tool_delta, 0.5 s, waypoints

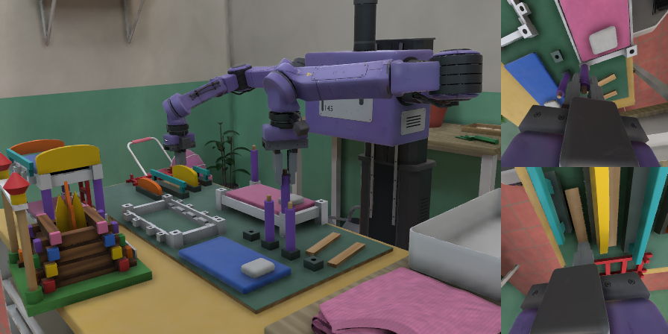R -245 393 1543, 0 100 0, -78 0 -63, 0. L 68 292 1039, -1 100 3, 99 0 14, 19. Base. Camera 440, -1 25 97, 100 3 0

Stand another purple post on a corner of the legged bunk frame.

R500500500500500500500 L501500494500501500517 B500500500
